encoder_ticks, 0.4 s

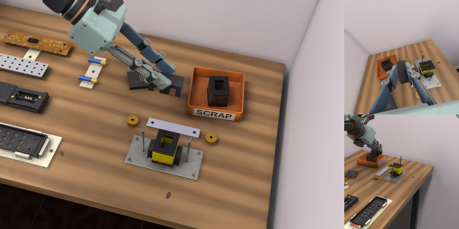R joints -7 42 11 84 -62 76 -57, 625 -75 143, 15 -77 -62, -98 -19 0, 26. Torso joints 267. Camera 117 -292 727, 57 21 -79, 41 -91 6
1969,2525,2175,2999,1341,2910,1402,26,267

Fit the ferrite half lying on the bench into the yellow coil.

1995,2408,2160,3220,1323,2837,1477,10,267
